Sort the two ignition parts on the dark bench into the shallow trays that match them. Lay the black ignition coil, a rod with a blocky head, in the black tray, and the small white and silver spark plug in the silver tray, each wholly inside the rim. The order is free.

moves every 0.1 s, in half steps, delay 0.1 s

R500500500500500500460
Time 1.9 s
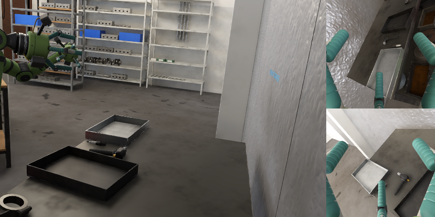C515 R431523487584513553554490416102e374585449 L389542617532512406408526472102e312570652

R509506504498500499460
R521516511494502500460
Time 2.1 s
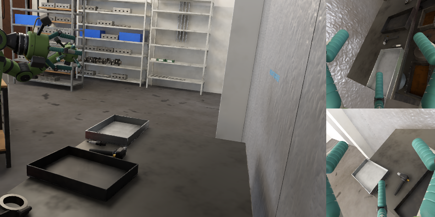C515 R431523487584513553554490416096e374585449 L389542617532512406408526472102e313570652

R540534523485504500469
R554552536478508500500
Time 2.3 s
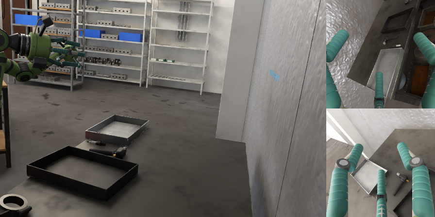C515 R433525488584514552554489416056e373585449 L389542617532512406408526471102e313570652

R564568544470510500500
R564576549462512502500
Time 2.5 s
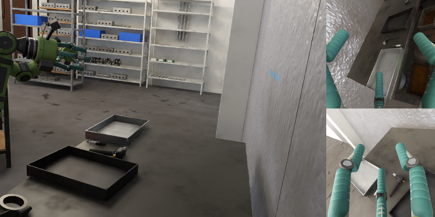C515 R438529491585517549552483416057e373586449 L389542617532512406408526471102e312570652

R559578546456512501500
R549576542454512502500
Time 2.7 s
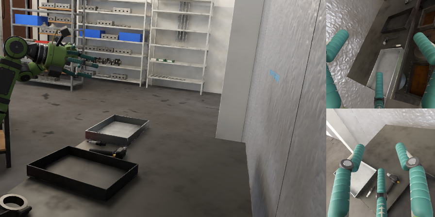C515 R444535495587523544549475417057e372586449 L389542617532512406408526471102e312570652

R540572539453510504500
R533568535452508506500
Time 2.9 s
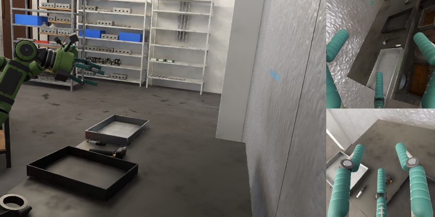C515 R448542498588529538547464419057e372584447 L389542617532512406408526471102e312570652

R528564531453508509500
R524562530454506511500
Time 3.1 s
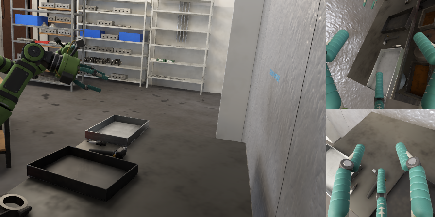C515 R451547501588535532546454424057e374581445 L389542617532512406408526471102e312570652

R523560529453506513500
R521560528454504516500
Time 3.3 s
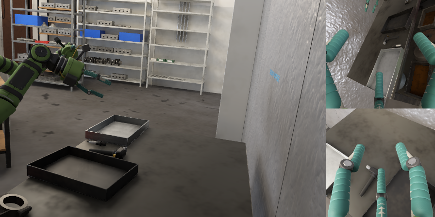C515 R453552504588541525546446429057e376575443 L389542617532512406408526471102e312570652

R517558527456502516500
R515556521461500516500
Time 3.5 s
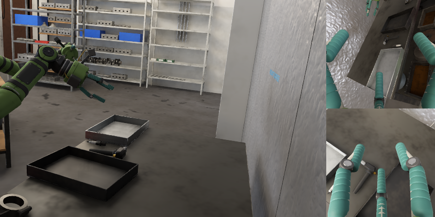C515 R454557506586548518547439437057e380568441 L389542617532512406408526471102e312570652

R512554518464500518500e545430512
R510558517464500519500
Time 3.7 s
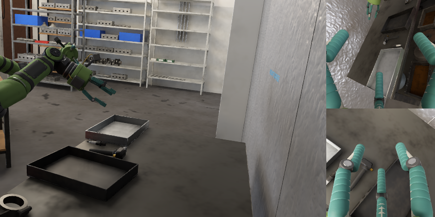C515 R456562508584553512550434444057e384559440 L389542617532512406408526471102e312570652

R510564524462498523500
R509572530461494525500
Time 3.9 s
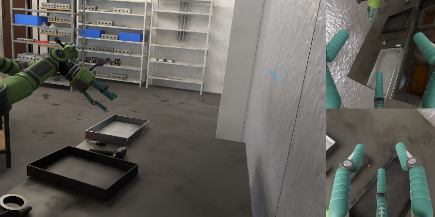C515 R457566509581559506553432450057e387555442 L389542617532512406408526471102e312570652

R509578536462492528500
R504588536463490530500
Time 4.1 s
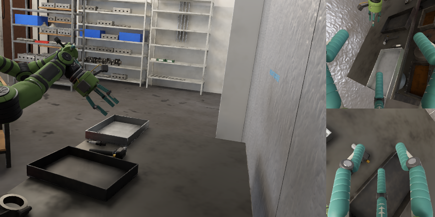C515 R457572512576565500559431459057e392560448 L389542617532512406408526471102e312570652

R499596539465490531500e536526565
R493604536470490531500e527514548
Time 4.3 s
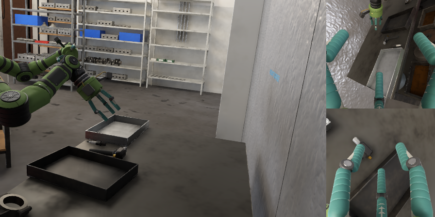C515 R458579515570571495566432467057e396564455 L389542617532512406408526471102e312570652

R489604532476490527500
R487592525483492521500
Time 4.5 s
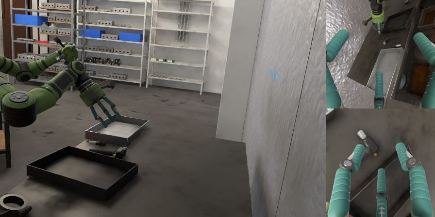C515 R458588518564576490573436475057e398565460 L389542617532512406408526471102e312570652

R486570518489494515500
R490542509494496508500
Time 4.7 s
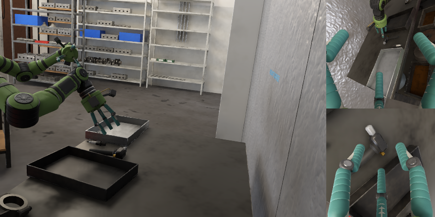C515 R456596520559580488577439480057e399567462 L389542617532512406408526471102e312570652

R494520504
hold
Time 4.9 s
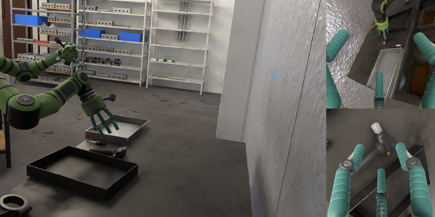C515 R456599521558581487579441482057e399569464 L389542617532512406408526471102e312570652

hold
hold
R508508486
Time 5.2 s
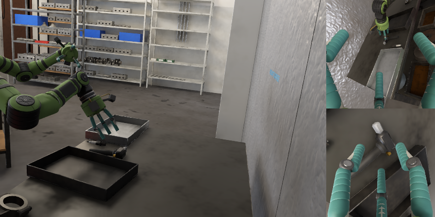C515 R455600521557581487579441482057e399569464 L389542617532512406408526471102e312570652

R515518474
R522538464500502500500
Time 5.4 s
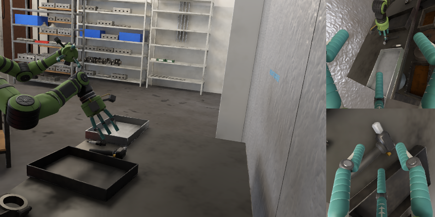C515 R456600520557581487579441482057e399569464 L389542617532512406408526471102e313570652

R521554465
R519562475
